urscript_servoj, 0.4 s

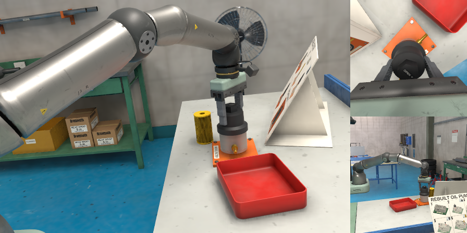R joints 43 66 19 43 -18 73 -80, 614 -426 971, 0 0 -100, -77 64 0, 70. Torso joints 588. Base. Camera -326 -389 1315, 94 13 -33, 9 -99 -13
servoj([0.7530, 1.1484, 0.3323, 0.7457, -0.3207, 1.2819, -1.3998])
rq_move(93)
set_torso([0.588])
set_base([0.000, 0.000, 0.0000])

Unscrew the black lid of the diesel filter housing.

servoj([0.7949, 1.1669, 0.4623, 0.7321, -0.4378, 1.3136, -2.2513])
rq_move(116)
